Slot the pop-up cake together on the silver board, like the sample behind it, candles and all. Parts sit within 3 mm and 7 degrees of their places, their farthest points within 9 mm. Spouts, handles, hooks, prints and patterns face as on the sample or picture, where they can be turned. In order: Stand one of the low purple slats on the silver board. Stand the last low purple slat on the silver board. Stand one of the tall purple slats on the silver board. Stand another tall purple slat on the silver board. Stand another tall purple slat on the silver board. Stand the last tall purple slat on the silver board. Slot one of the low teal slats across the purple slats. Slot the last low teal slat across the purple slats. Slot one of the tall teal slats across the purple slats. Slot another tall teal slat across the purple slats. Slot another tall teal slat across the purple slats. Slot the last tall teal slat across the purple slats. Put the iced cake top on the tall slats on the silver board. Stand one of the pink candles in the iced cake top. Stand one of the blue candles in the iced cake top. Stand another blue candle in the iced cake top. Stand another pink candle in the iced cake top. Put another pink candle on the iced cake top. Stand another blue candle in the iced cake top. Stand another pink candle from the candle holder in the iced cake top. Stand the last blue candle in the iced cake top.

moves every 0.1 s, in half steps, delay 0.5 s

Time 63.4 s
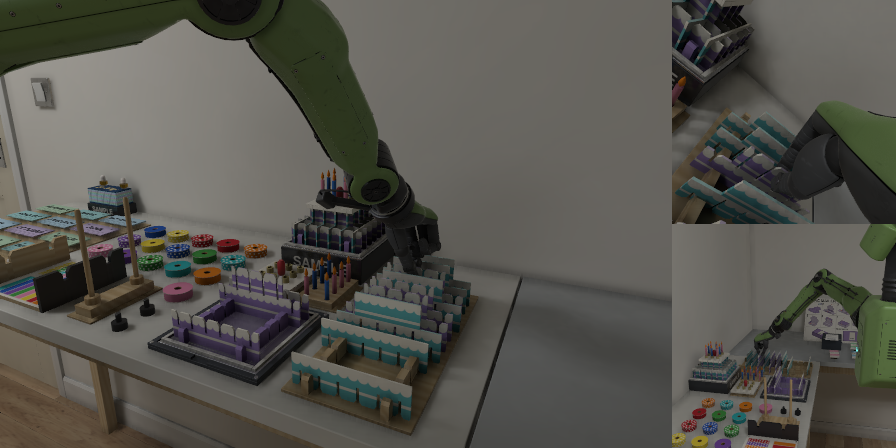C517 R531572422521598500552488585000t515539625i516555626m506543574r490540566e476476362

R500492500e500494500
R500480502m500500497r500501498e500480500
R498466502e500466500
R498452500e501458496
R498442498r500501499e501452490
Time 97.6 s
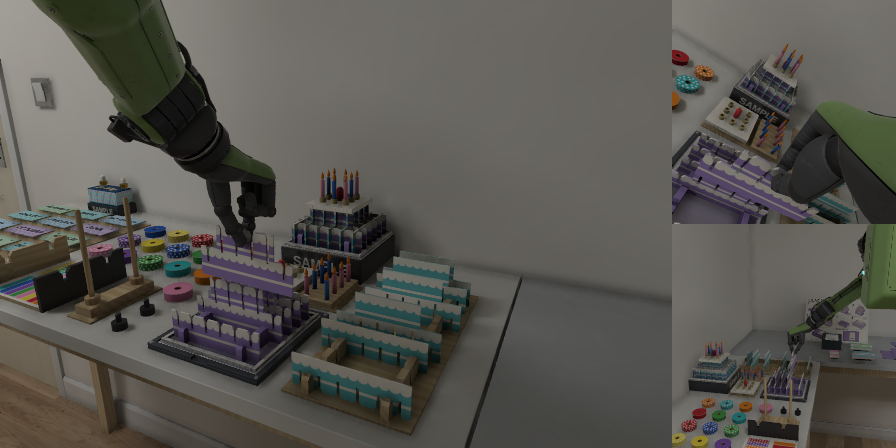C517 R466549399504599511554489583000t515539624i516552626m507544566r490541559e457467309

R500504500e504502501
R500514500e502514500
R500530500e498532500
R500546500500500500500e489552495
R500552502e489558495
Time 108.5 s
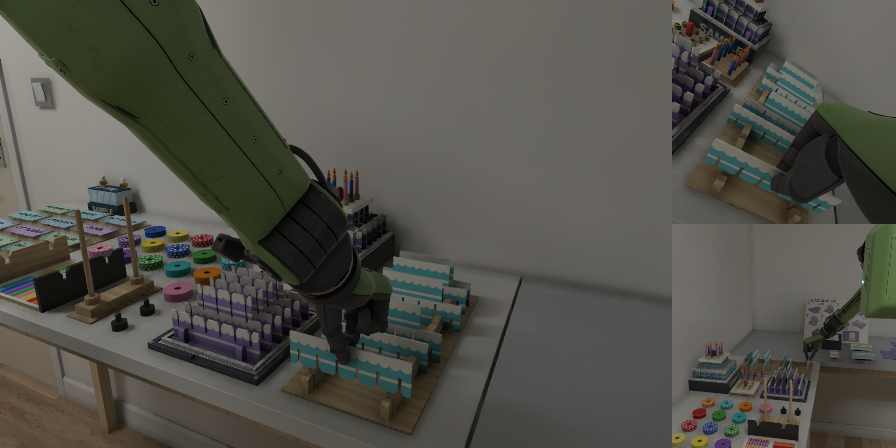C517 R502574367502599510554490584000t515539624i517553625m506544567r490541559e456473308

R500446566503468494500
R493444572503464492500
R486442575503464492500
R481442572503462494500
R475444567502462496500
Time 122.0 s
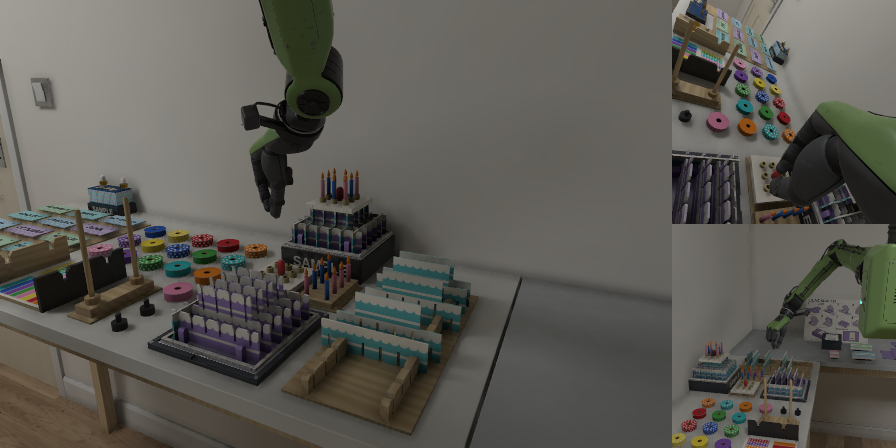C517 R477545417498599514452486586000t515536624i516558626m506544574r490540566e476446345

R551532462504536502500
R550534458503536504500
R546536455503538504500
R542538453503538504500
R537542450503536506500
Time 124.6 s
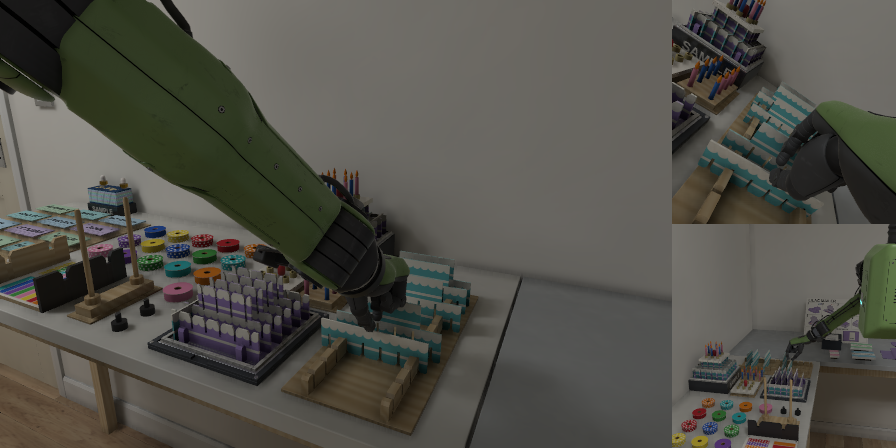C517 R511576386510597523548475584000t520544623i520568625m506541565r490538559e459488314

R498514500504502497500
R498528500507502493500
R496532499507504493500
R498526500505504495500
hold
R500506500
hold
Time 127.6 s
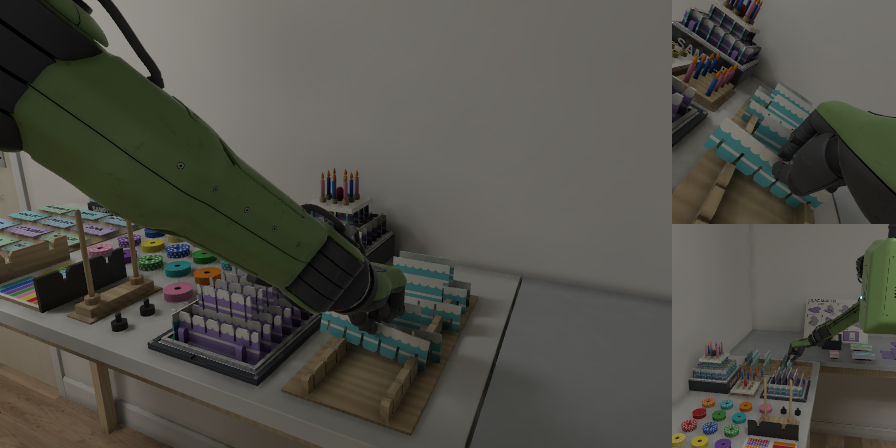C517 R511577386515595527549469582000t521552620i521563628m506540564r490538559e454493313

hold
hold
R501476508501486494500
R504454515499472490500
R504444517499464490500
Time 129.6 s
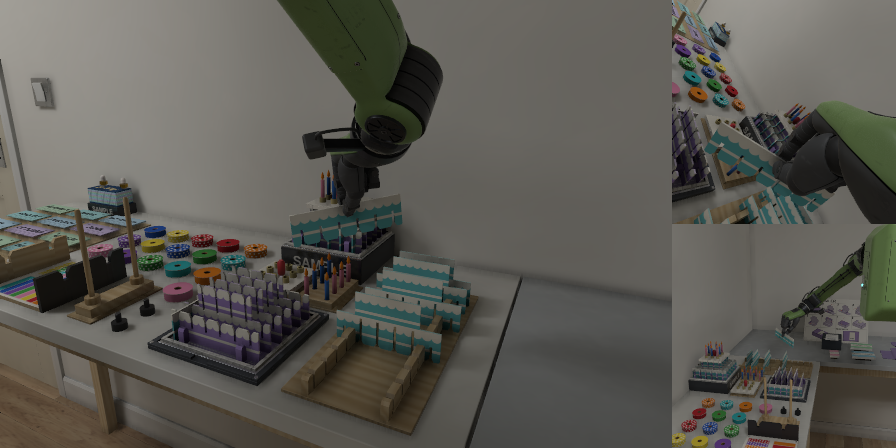C517 R504539397504594534471468590000t521552620i521563628m506540564r490538559e470457323

R463464507495462505500
R461464507495462507500
R461466505493464507500
R463466503493464507500
R464468501495466509500
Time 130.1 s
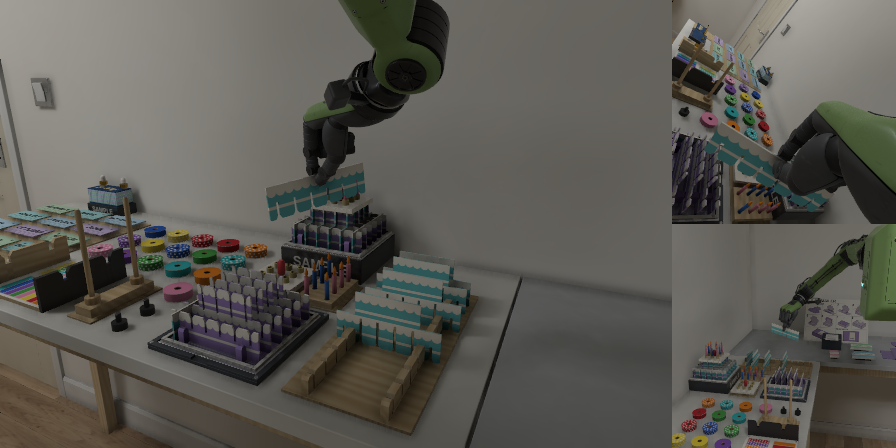C517 R495530400492595530442471576000t521552620i521563628m506540564r490538559e474446333

R467470502495470509500
R480482501495482505500
R492492499498492502500
hold
R500500498
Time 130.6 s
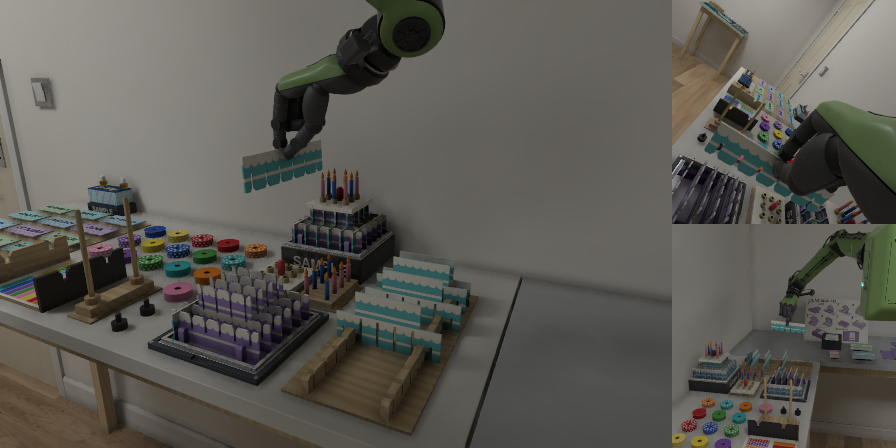C517 R485521401478595520422470555000t521552620i521563628m506540564r490538559e476436344

hold
R500506502e500508498
R500514502e500518498
R500526500e500528498
R500536500e500536498
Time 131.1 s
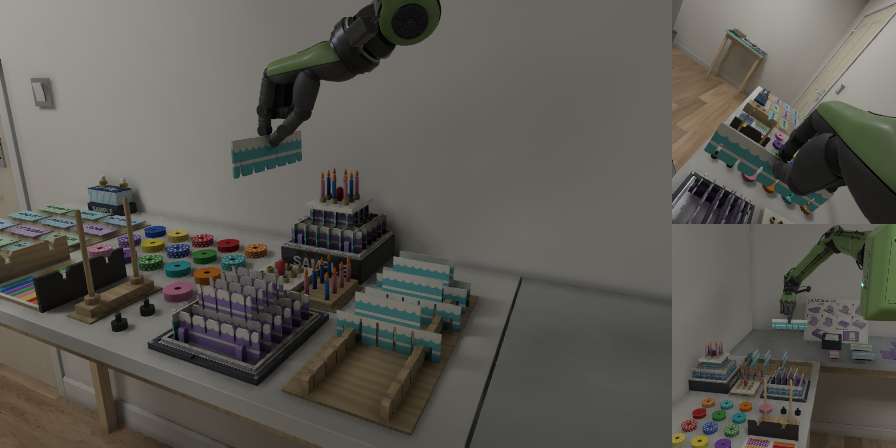C517 R481518401473595515417469546000t521552620i521563628m506540564r490538559e477433350

R500548500e500544498
R500556502e500548498
R500554502e500548498
R500550502e500548498
R502546502e500546498
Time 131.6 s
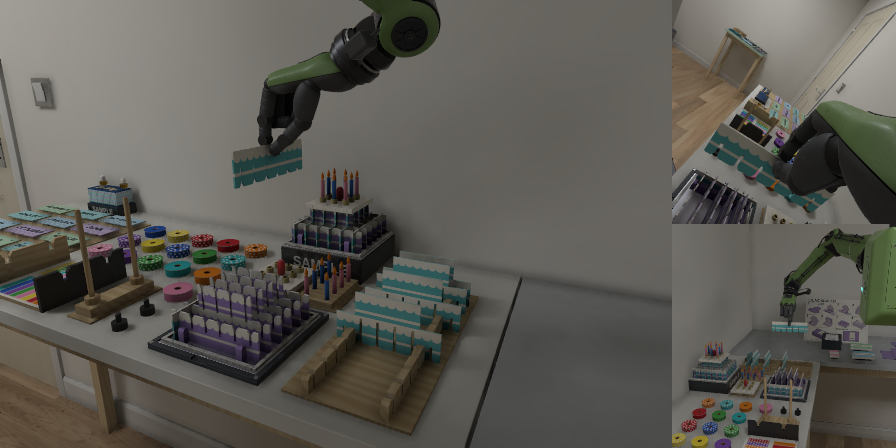C517 R481522401473595515417469546000t521552620i521563628m506540564r490538559e477436350

R502548500e500546498
R502548502e500546500
R500548502e500546498
R500548502e500546498
R500548502e500546498
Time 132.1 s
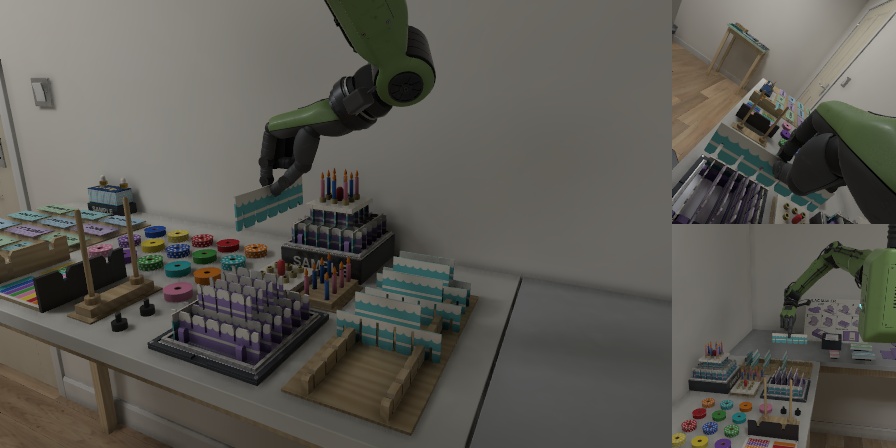C517 R481535401473595515417469547000t521552620i521563628m506540564r490538559e477448350

R502550500e500546498
R502550500e500548498
R502548502e500546498
R500546502e500546498
R500546502e500546500
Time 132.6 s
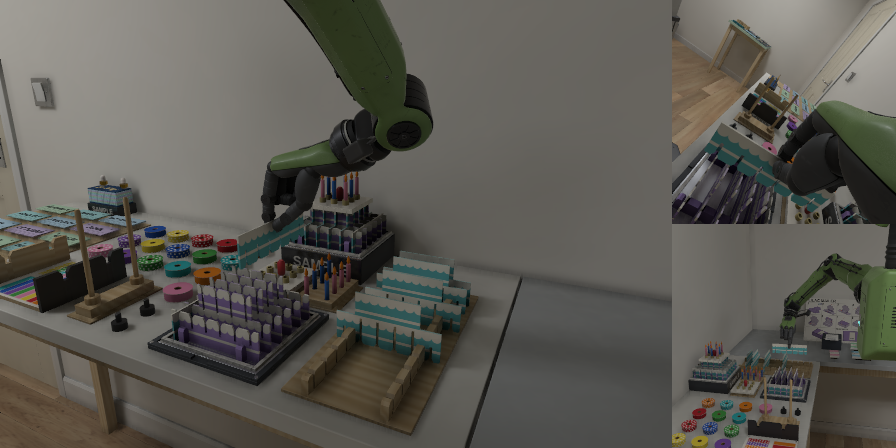C517 R481548401473595515417469547000t521552620i521563628m506540564r490538559e477461350

R500546502e500546498
R502540502e500544500
R502530502e500540500
R500520500e500526498
hold
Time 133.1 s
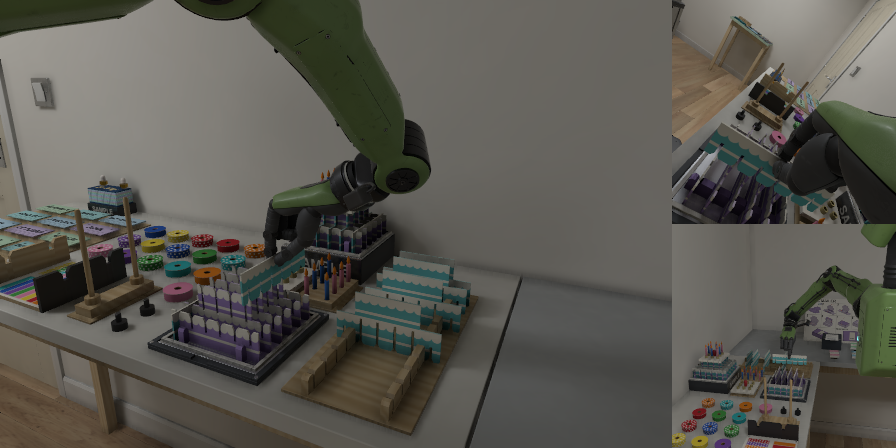C517 R481560401473595515417469547000t521552620i521563628m506540564r490538559e477473350

hold
R498500500
hold
hold
R500502500
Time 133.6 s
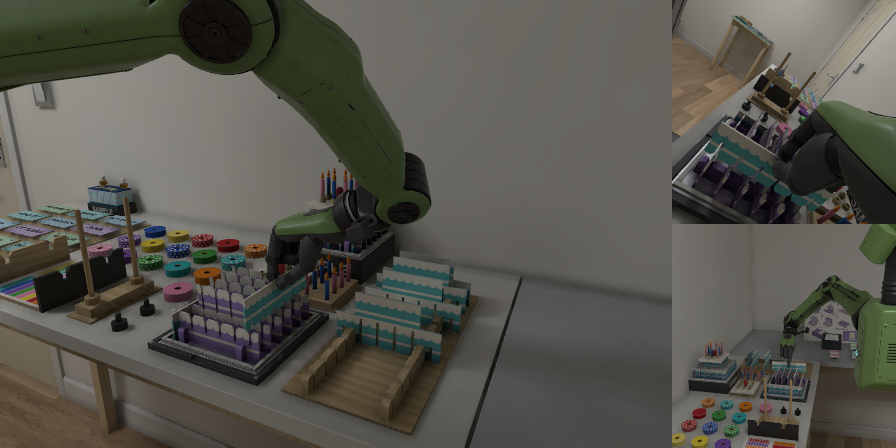C517 R481568401473595515417469546000t521552620i521563628m506540564r490538559e477484350

R500512500e500514498
R500528500e500530498
R500540500e500542498
R500540500e500542498
R500530502e500534498
R500514502
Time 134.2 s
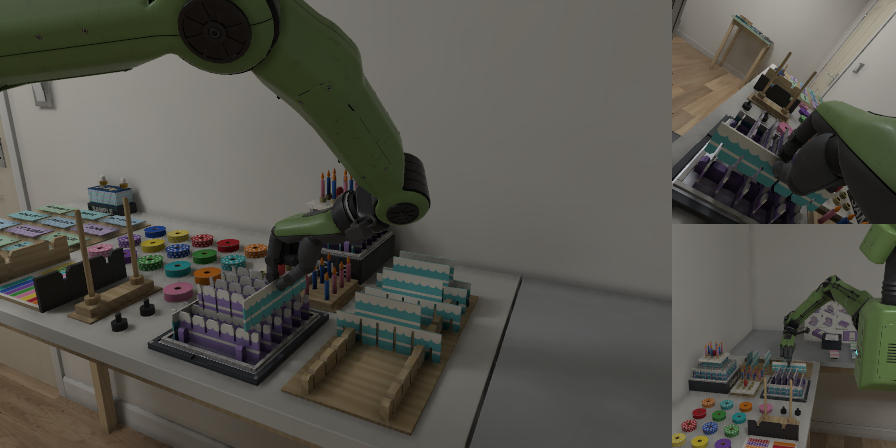C517 R481569401473595515417469546000t521552620i521563628m506540564r490538559e477484350

R500504500500500500500
hold
hold
R498500500
hold
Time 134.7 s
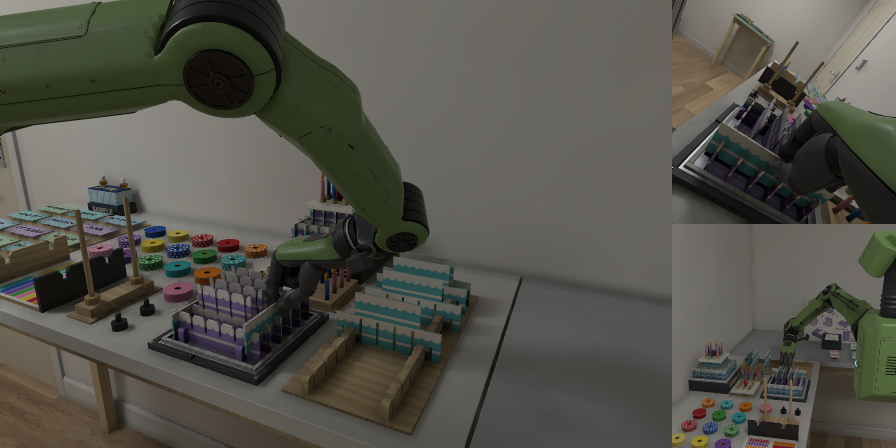C517 R481577401473595515417469546000t521552620i521563628m506540564r490538559e477492350

R500508500e500510500
R500520500e500522500
R500524500e500526500
R500516502e500516500
hold
hold
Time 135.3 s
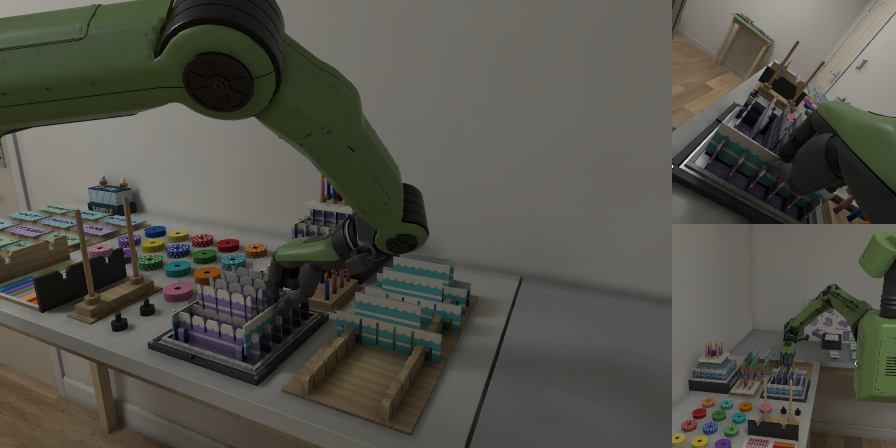C517 R481578401472595515417469546000t521552620i521563628m506540564r490538559e477493350

hold
Rt501492503i500503500
Rt501484506i500506500
Rt502478507i500506500
Rt500491503i500506500
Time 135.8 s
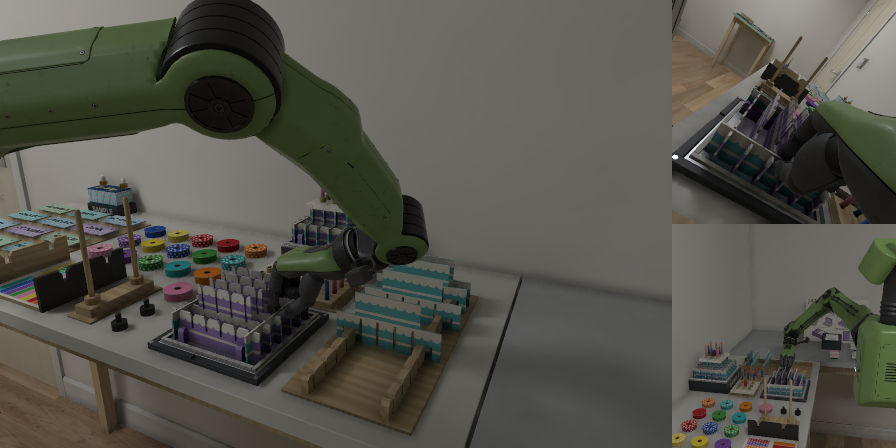C517 R481581401472595515417468546000t521553620i521564628m506540564r490538559e477497350

Rt499504498i500505499
Rt498509497i500504499
Rt499507497i500502499
Ri500499499
Ri500498499
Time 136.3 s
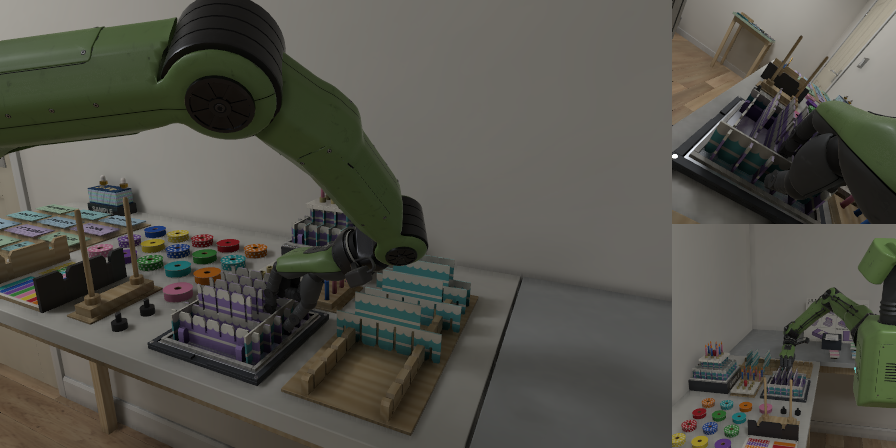C517 R481581401472595515417469546005t522535626i521569628m506540564r490538559e477497350

Rt500501500i500498499
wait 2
R500496500
R500488500e500488500
R500474500e500474500
R498462500e500462500
R498452500e500456500
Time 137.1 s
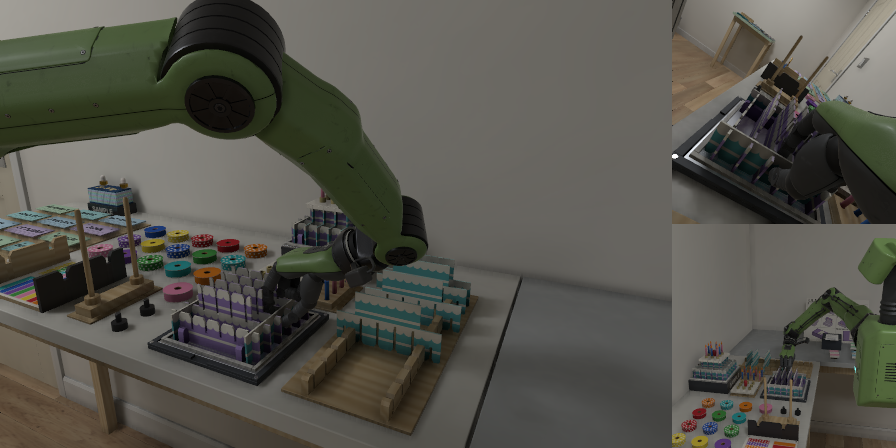C517 R481581401472595515417469546000t521544623i521571626m506540564r490538559e477497350

R498442500e500452500
R498444500e500452500
R498450498e500454500
R498452498e500454500
R498454498e500454500
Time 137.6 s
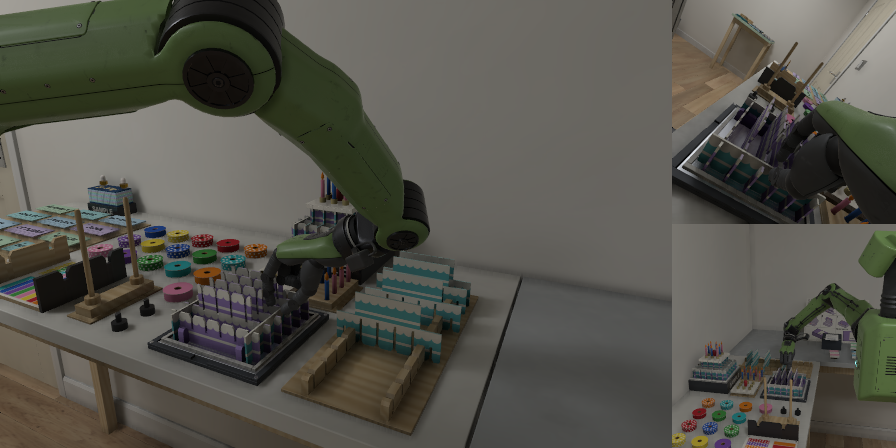C517 R481575401472595515417468546000t521544623i521571626m506540564r490538559e477492350

R498452498e500454500
R496452498e500454500
R498450500e500454500
R498452500e500454500
R498452500e500454500
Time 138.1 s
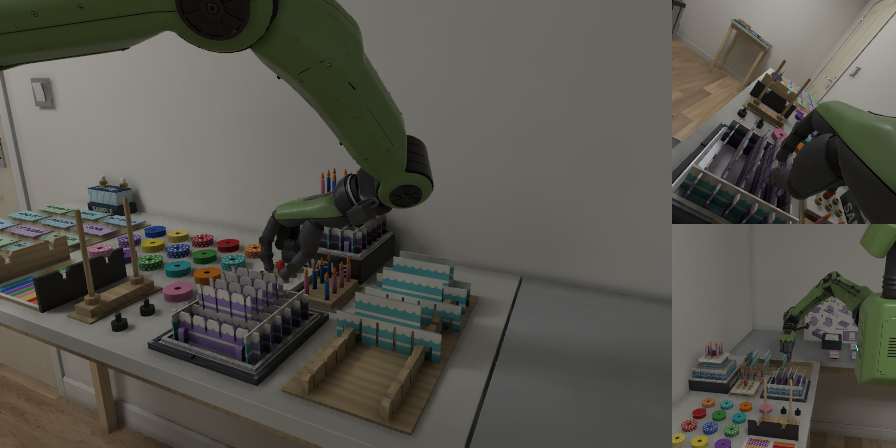C517 R481562401472595515417468546000t521545623i521571626m506540564r490538559e477480350

R498454498e500454500
R498460498e500456500
R498472498e500466500
R498486500
hold
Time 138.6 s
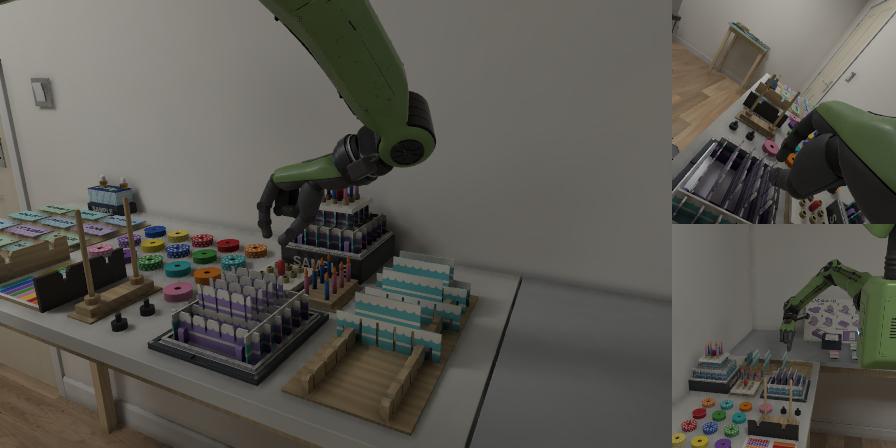C517 R481549401472595515417468546000t521545623i521571626m506540564r490538559e477467350

hold
hold
hold
R510510501494514497500t494491502i497501500m500502506r500502505
R522520503488528496500i494492500m501503510r500503507
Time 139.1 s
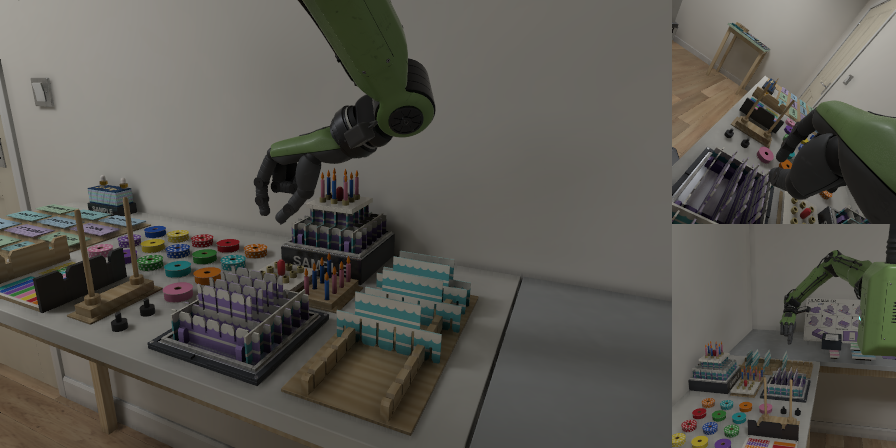C517 R481542401472595515417469546000t521545623i521571626m506540564r490538559e477458350

R528526502486536496500i495491500r500502506
R528526502486536496500i498488500
R528524502486536496500t500504499i500496499
R528522502486536498500t501513496i502489496m500500498r500500498
R530522500488536498500t500499500i500498500m500500501r499500500
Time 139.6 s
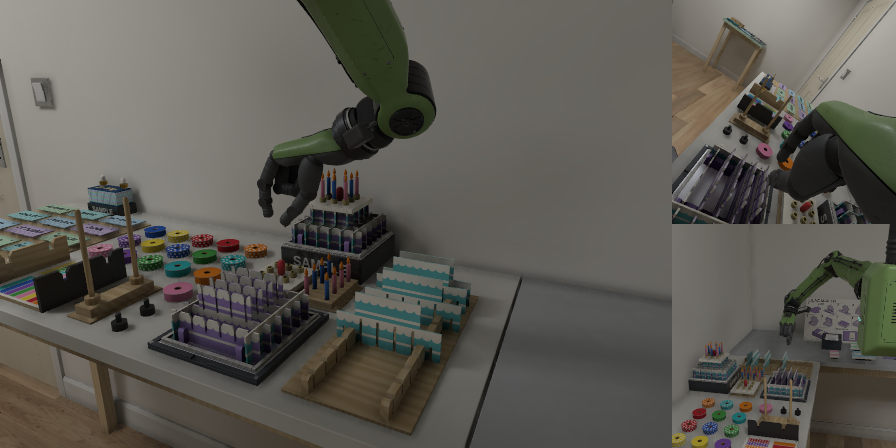C517 R483544401474596514420471552001t518540624i519571626m506541568r490539562e477458349

R530522500490536499500r500500501
R530522500490536499500r500500501
R531522498490538499500
R531522496490538501500
R531520496492538501500
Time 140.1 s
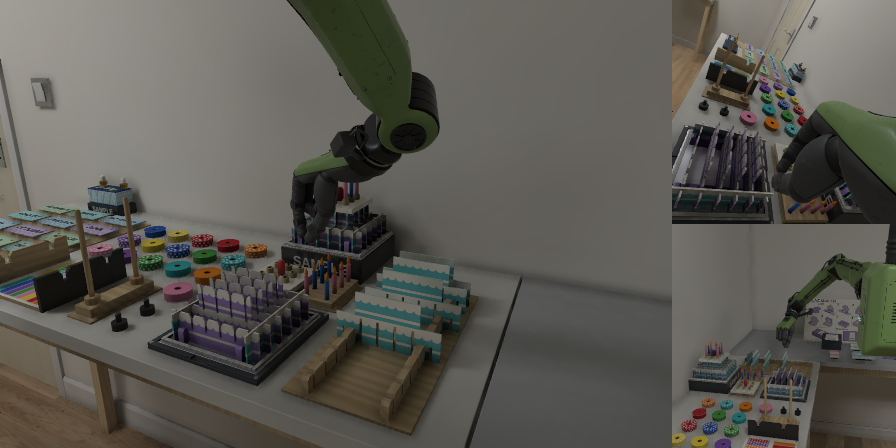C517 R490550401480597509441480578000t516543623i516556624m507543573r490540565e476461345

R531520496494538501500
R531518494494536501500
R531518492494536501500
R533516492494538501500
R533516492496538501500
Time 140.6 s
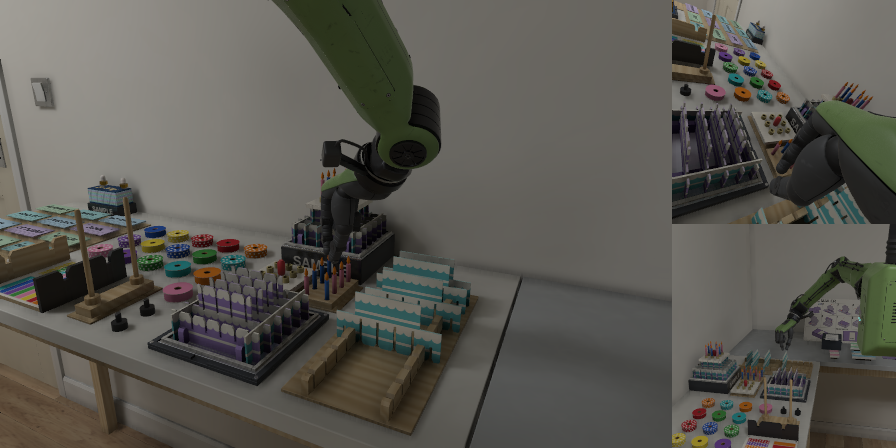C517 R498556400482598507470488595000t515536624i516558626m507543575r490540566e476464341

R532516490498538502500
R532516488498538502500
R532516488498538502500
R532514486500538502500
R530512488500536502500
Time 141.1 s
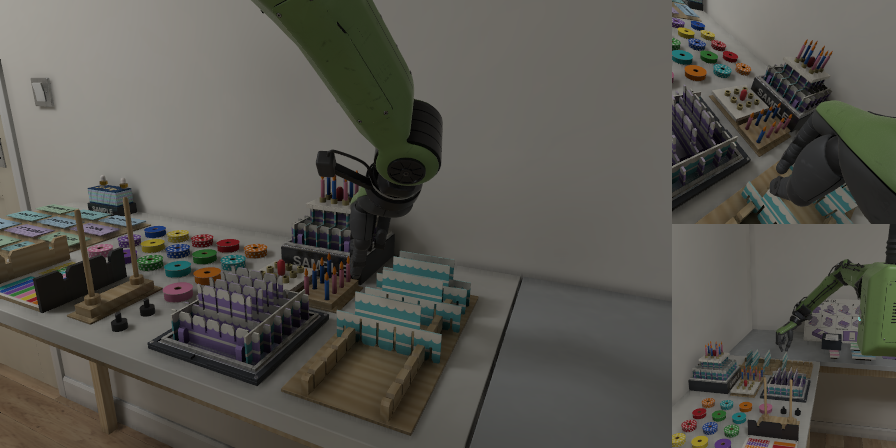C517 R507560398483598507504493600000t515536624i516558626m507543575r490540566e475467337

R519508490500522500500
R506504497500508500500
R500500500
hold
R500502502498500498500
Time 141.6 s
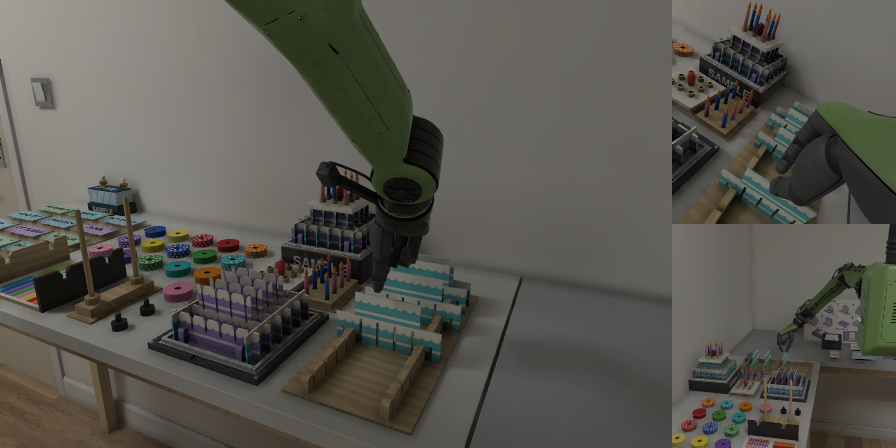C517 R515564395484598512537495593000t515536624i516558626m507543575r490540566e474470333

R498516502497506490500
R496532501494514481500
R494534501493518475500
R494526501493518475500
R496514499496510483500
R498504500499504494500
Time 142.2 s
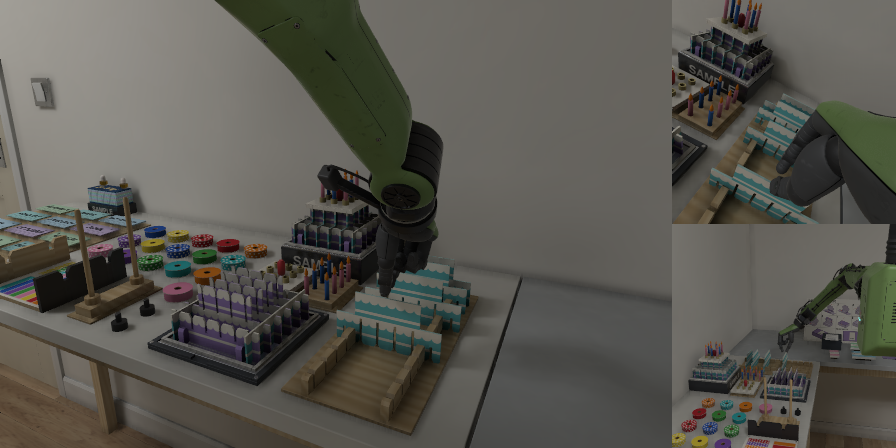C517 R517565395485598513544495590000t515536624i516558626m507543575r490540566e474471332

hold
hold
Rt500505500i501495500
hold
Rt500505500i501494500
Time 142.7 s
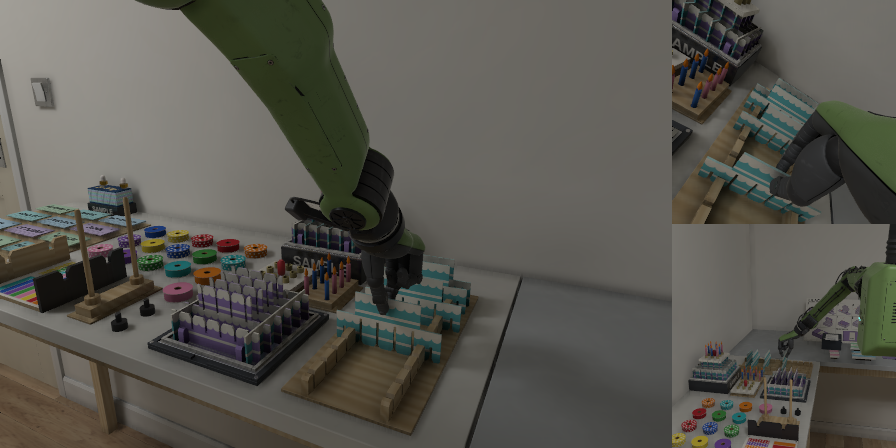C517 R517572395504600508553491584000t515536624i516558626m507543575r490540566e473474329

Rt500502499i500497499
Rt501506498i501493498m500500497r500500498
Rr500500497
Rt501507498m500500497r500500497
Ri501494498m500500497r500500497
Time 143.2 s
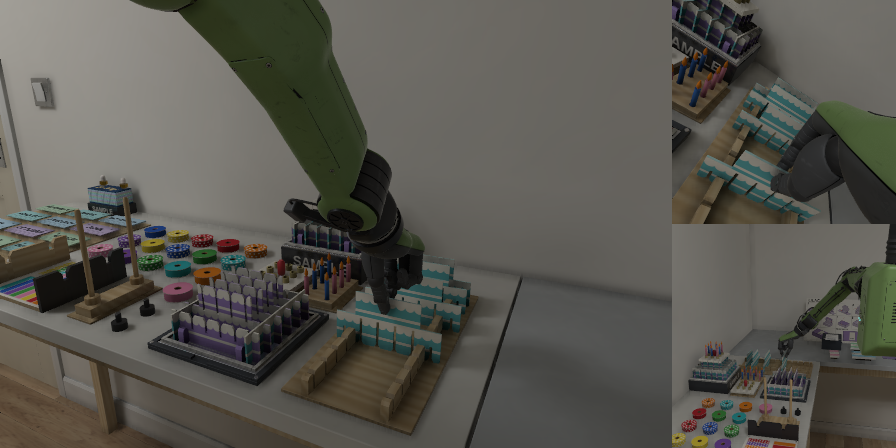C517 R517572395504600509554491584000t515539625i516555626m507543575r490540566e473474329

Rm500500497r500500497
Rm500500497
Rm500500497r500501498
hold
R498490500e500490500
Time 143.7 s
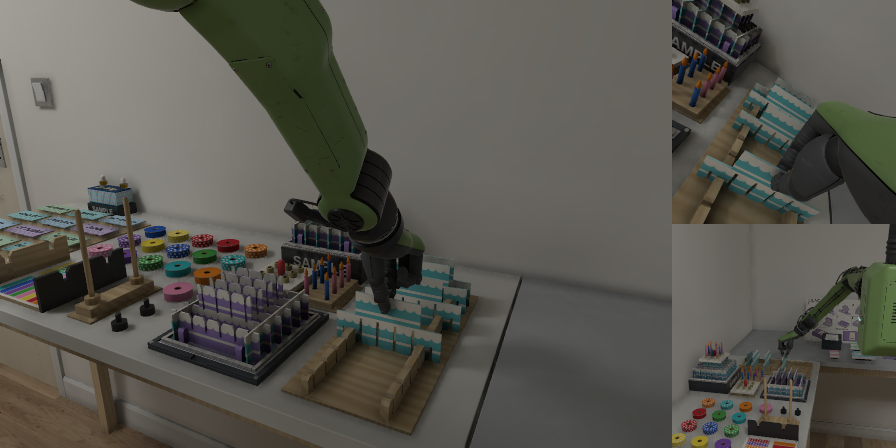C517 R517572395504600509554491584000t515540624i517553626m507543571r490540563e473474329

R498474500e500474500
R498456500e500458502
R498446498e501450504
R498442498e501448504
R498444498e501450504
R496448498e500454500
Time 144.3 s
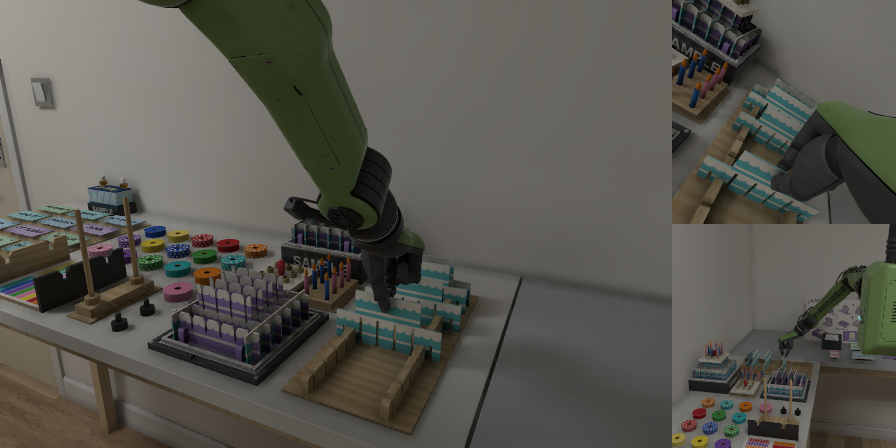C517 R517571395504600509554491584000t515540624i517553626m507543567r490541559e473474329

R497460496e497460494
R497476496e497478494
hold
hold
hold
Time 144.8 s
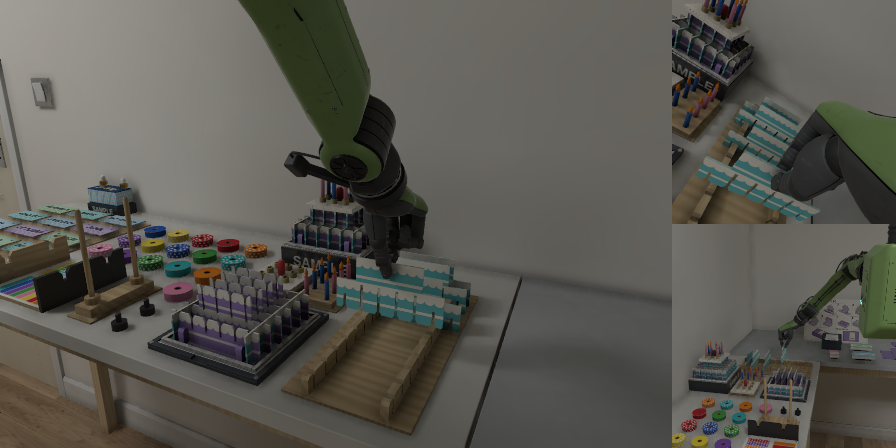C517 R517558395504600509553491584000t515540624i517553626m507543567r490541559e473461329

R500500502
hold
R486494512498488500500
R470488528496474499500
R459486537496466499500
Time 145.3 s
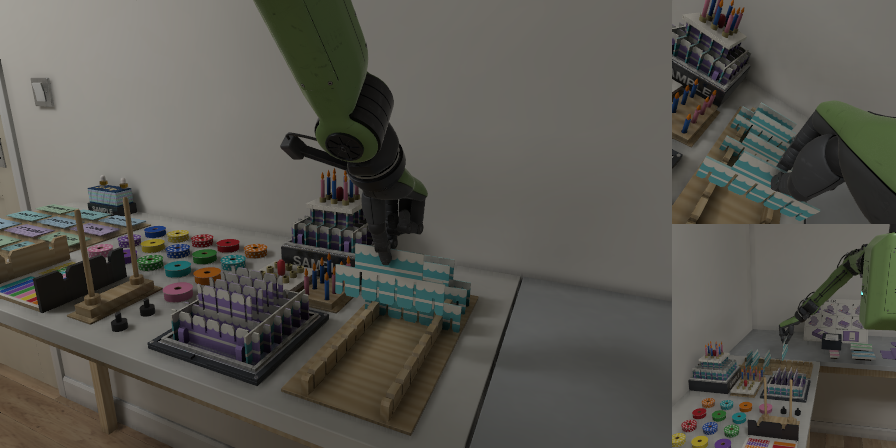C517 R517554394504600509554490584000t515540624i517553626m507543567r490541559e473456328

R457486537496464499500
R455486535496464499500
R454486530498464500500
R452486528498462500500
R452486528498462500500
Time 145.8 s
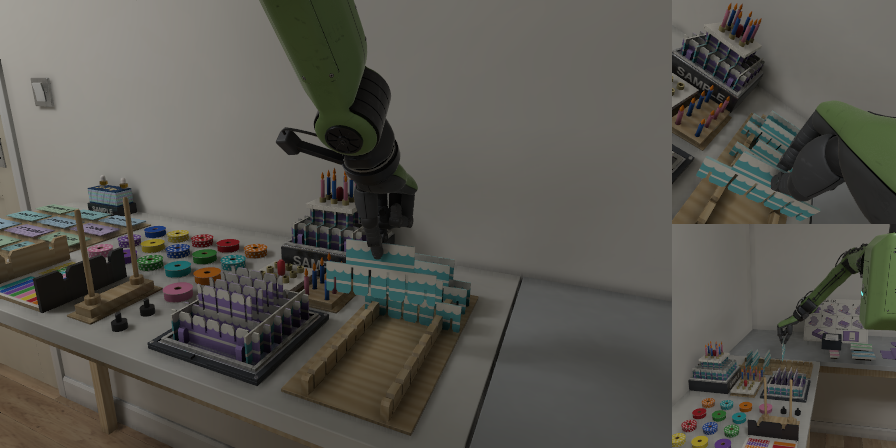C517 R513553398504600507543492590000t515540624i517553626m507543567r490541559e473455330

R450486526498464500500
R449486524498464500500
R449486520498464500500
R447488517500464500500
R448486515500464502500
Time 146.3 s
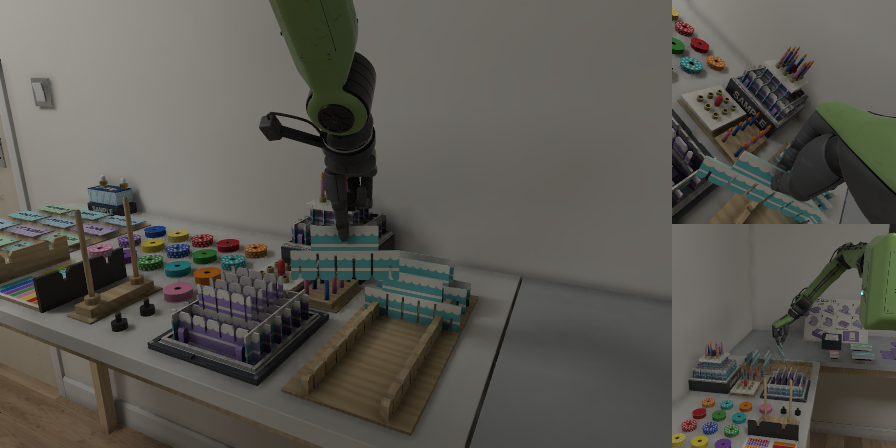C517 R501549406502600506512494599000t515540624i517553626m507543567r490541559e475449336

R448486513500462502500
R448486512500462502500
R446486509500464502500
R447486507502464502500
R447486505502464502500
